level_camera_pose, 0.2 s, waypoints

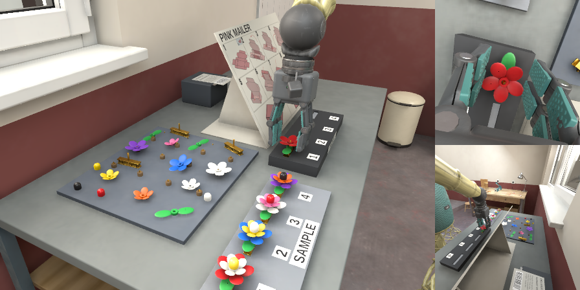R 160 338 659, -3 99 -10, -86 3 51, 51. Base. Camera 404, 0 48 88, 100 -1 0
R540585415497599490414503551051 B500500500

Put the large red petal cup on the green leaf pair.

R540586415497599490414503551050
